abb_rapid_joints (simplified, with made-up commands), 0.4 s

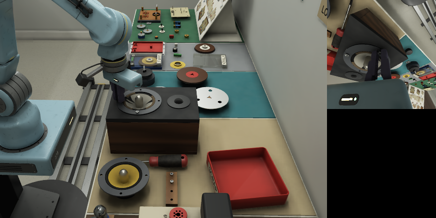R joints 9 6 -4 120 -17 64 -83, 416 -81 143, 0 0 -100, -80 60 0, 7. Torso joints 381. Base. Camera 570 -805 641, -3 80 -60, 100 4 -1
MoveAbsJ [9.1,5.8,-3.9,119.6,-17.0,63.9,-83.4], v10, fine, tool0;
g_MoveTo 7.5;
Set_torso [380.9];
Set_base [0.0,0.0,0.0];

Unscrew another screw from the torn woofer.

MoveAbsJ [12.6,5.9,-0.5,119.5,-17.5,63.8,-129.1], v40, fine, tool0;
g_MoveTo 5.1;
Set_base [0.0,0.2,0.0];
